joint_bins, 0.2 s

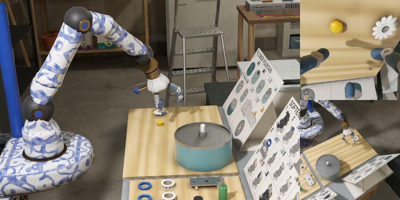R joints -7 24 24 108 -24 28 -14, 534 237 91, 36 16 -92, 44 84 32, 79, tips 0 -47 146, 41 24 146, -41 24 146. Torso joints 509. Base. Camera 375 -1635 879, 4 93 -38, 100 -7 -5

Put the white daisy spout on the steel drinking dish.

108 160 130 78 136 188 134 141 128 128 128 128 128 128 128 128 128 128 128 128 128
